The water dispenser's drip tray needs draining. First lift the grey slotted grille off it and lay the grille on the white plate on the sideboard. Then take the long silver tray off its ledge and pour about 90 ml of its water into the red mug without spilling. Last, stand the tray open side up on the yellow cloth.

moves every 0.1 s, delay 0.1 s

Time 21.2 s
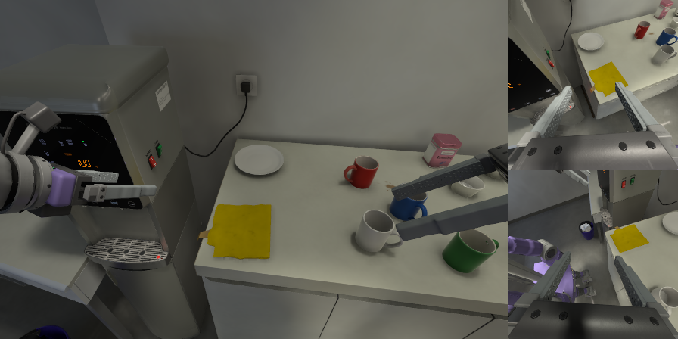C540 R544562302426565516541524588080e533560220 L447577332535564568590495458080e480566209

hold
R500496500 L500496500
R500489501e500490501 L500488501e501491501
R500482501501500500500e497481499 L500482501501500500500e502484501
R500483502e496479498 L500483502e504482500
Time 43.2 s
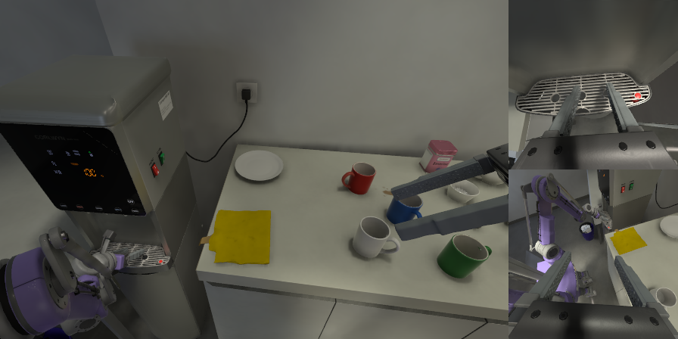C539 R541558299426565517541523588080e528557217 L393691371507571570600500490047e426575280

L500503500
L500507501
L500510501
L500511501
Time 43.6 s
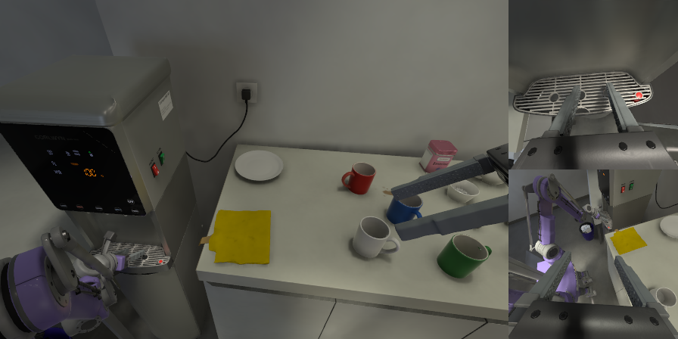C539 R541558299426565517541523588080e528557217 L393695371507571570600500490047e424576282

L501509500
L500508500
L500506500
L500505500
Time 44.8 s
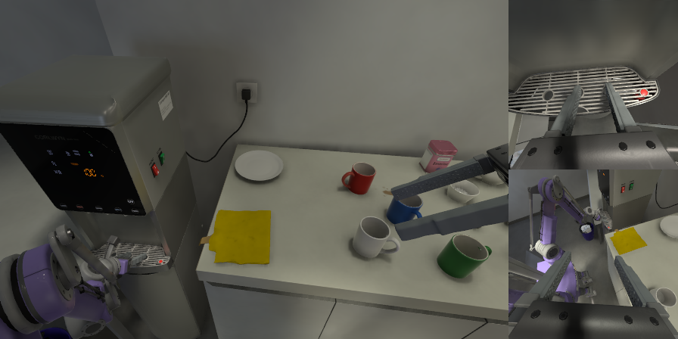C539 R541558299426565517541523588080e528557217 L393699371507571570600500490042e423579284

L500500500500500500497
hold
L500500500500500500497
hold
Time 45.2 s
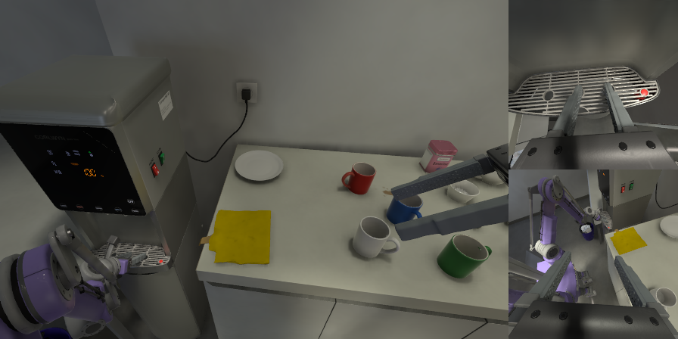C539 R541558299426565517541523588080e528557217 L393699371507571570599500490040e423579284

hold
hold
hold
hold
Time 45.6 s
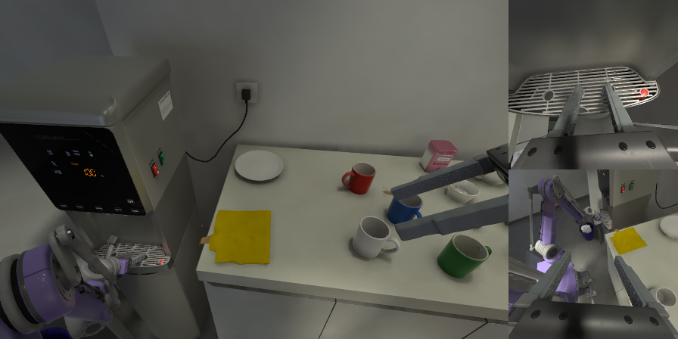C539 R541558299426565517541523588080e528557217 L393699371507571570599500490040e423579284

hold
hold
hold
hold
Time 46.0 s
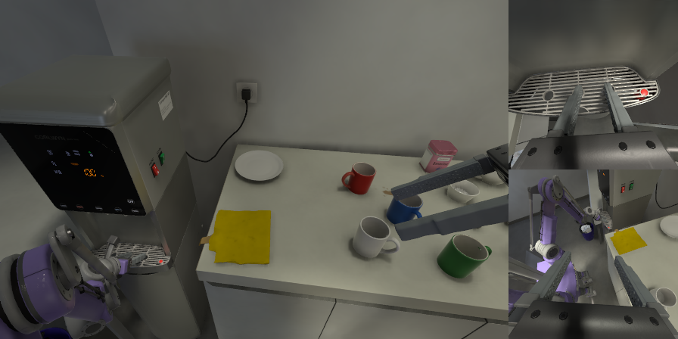C539 R541558299426565517541523588080e528557217 L393699371507571570599500490040e423579284

hold
L500499500
hold
L500499500
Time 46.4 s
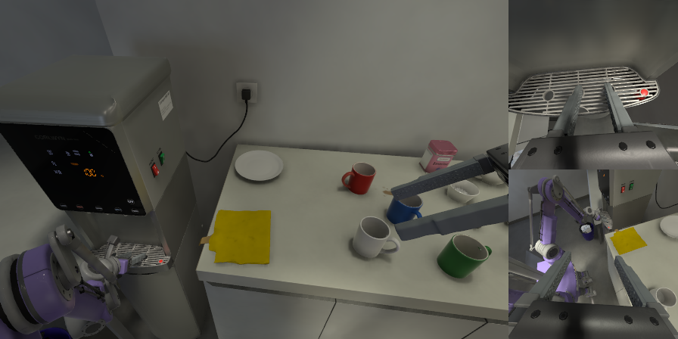C539 R541558299426565517541523588080e528557217 L393698371507571570599500490040e423579284

L500498500
hold
L500499500
L500498500
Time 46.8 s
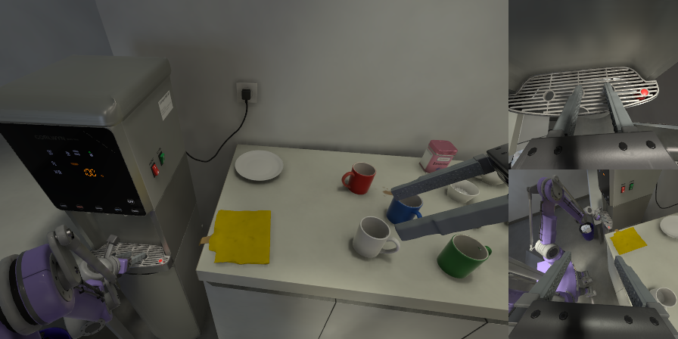C539 R541558299426565517541523588080e528557217 L393698371507571570599500490040e423579284

L500497500
L500497500
L500497500
L500498500
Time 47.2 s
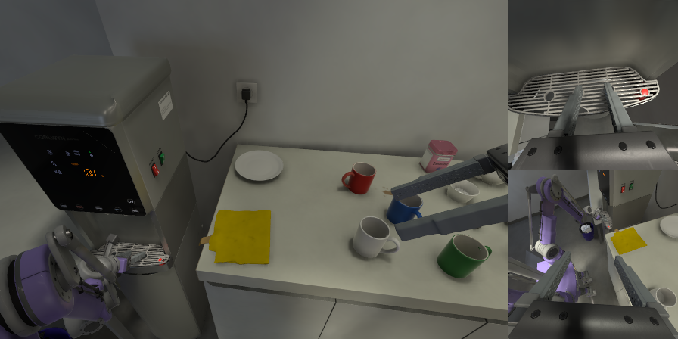C539 R541558299426565517541523588080e528557217 L393696371507571570599500490039e424578283

hold
hold
L500500500500500498496
L501500500500500497500
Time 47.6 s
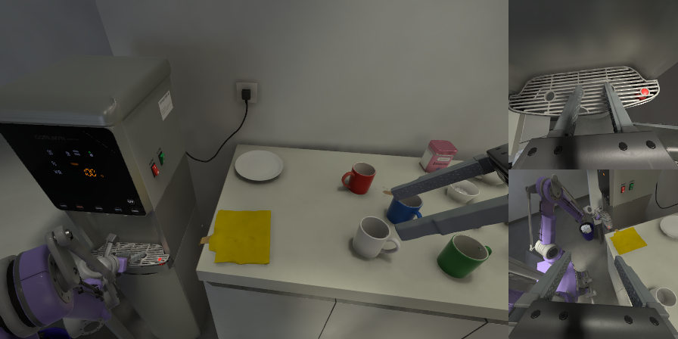C539 R541558299426565517541523588080e528557217 L393696371507571570599499490038e423578283

L501501500499500497496
L501501500499500497496
L500500500500500498496
L500500500500500499496
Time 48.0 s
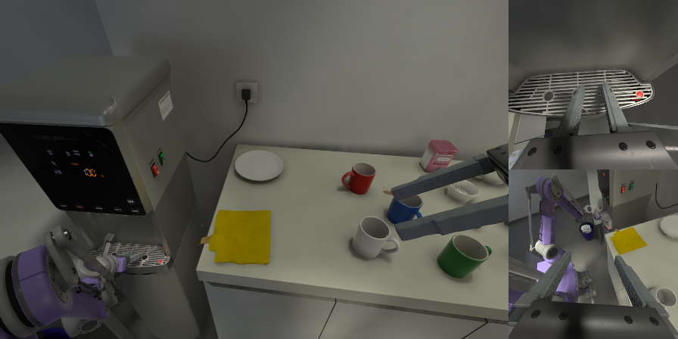C539 R541558299426565517541523588080e528557217 L393696371510571570599495490030e423578283

L500500500500500499496
L500500500500500500496
L500500500500500500496
L500500500500500500496
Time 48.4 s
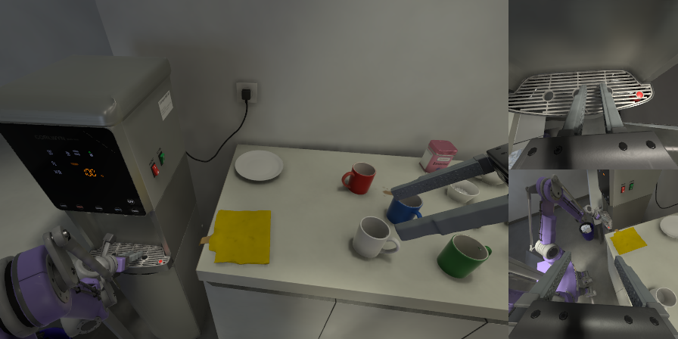C539 R541558299426565517541523588080e528557217 L393696371511571570599495490019e423578283

L500500500500500500496
L500500500500500500496
L500500500500500500496
L500500500500500500496
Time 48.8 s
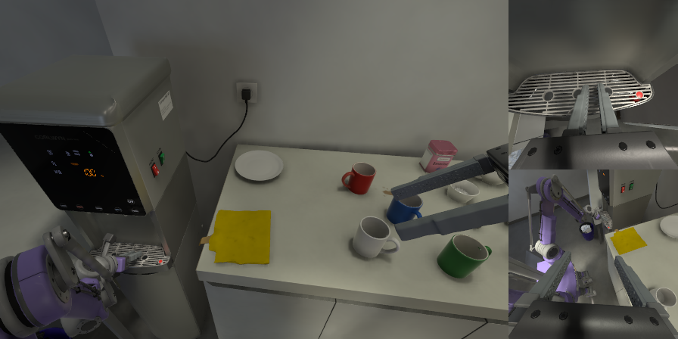C539 R541558299426565517541523588080e528557217 L393696371511571570599495490011e423578283

L500500500500500500496
L500500500500500500497
hold
L500500500500500500497
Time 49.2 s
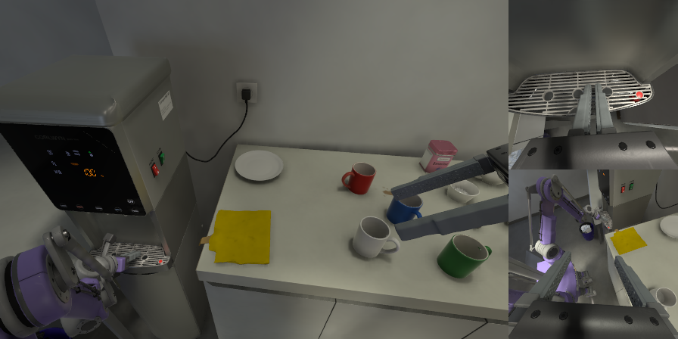C539 R541558299426565517541523588080e528557217 L393696371511571570599495490006e423578283

hold
L500500500500500500540
L500500500500500500540
L500499500500500500540
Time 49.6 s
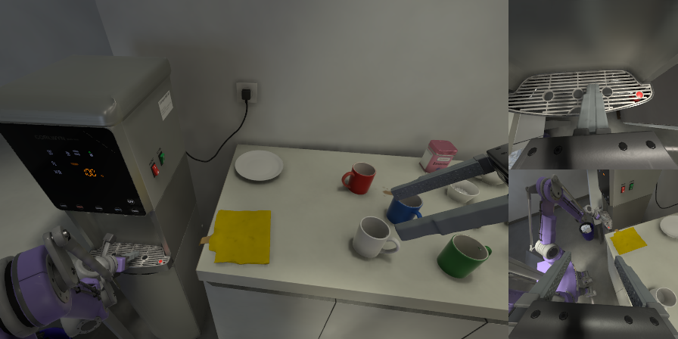C539 R541558299426565517541523588080e528557217 L393696371511571570599495490000e423578283

L500499500500500500540
L500500500500500500540
L500502500500500501540
L500504500500500501538
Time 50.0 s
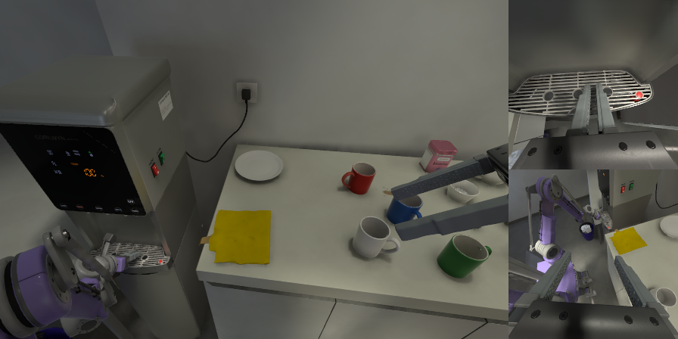C539 R541558299426565517541523588080e528557217 L393697371510571570599495490031e423578283

L500505500500500501500
L499505500500500501500
L499504501500500501500
L499503500500500501500
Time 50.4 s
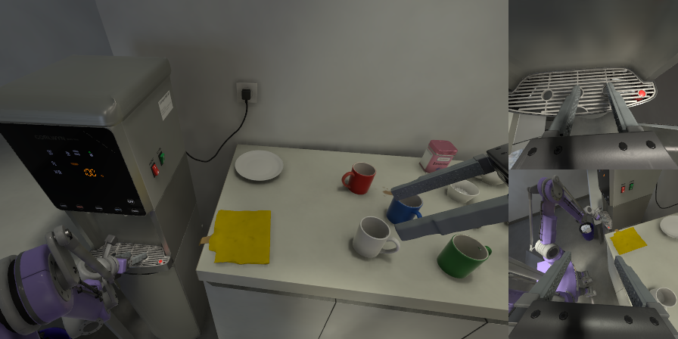C539 R541558299426565517541523588080e528557217 L393699371509571570599497490047e422580284

L500502500
hold
hold
L500500500500500500496
